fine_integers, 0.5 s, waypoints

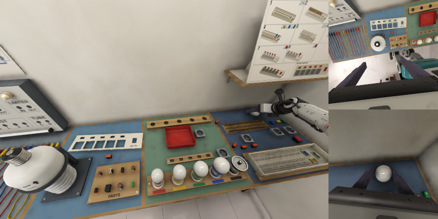R 632 -667 24, 63 -14 -76, -21 -98 0, 73. L 268 350 450, 0 0 -100, 0 -100 0, 128. Base. Head -6 43. Camera 152 -8 550, 73 -7 -68, -10 -99 0
63173,-66749,2384,28650,-3089,10506,7251,26770,35005,44974,-31415,-20,-12,12800,0,0,0,-1004,7510

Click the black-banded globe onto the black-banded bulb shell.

63185,-66739,2307,28633,-3091,10492,5051,26755,35037,44979,-31416,-20,-10,12800,-9,5,4,-999,7509
